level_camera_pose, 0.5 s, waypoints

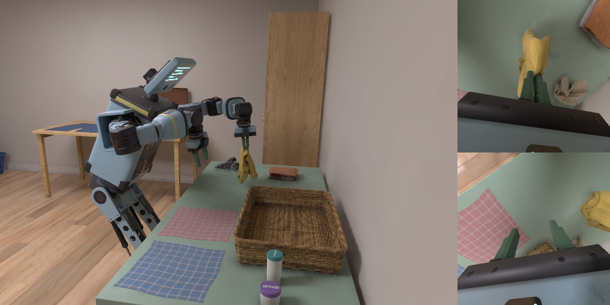R -115 413 1429, 18 96 22, 42 -27 87, 58. L 95 416 1659, 8 100 -2, 99 -8 7, 4. Base. Camera 622, 0 25 97, 100 -1 0
R471603607518596522542473587058 L524604665508600498599492507004 B500500500

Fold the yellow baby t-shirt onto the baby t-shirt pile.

L524604665509600498599492506000
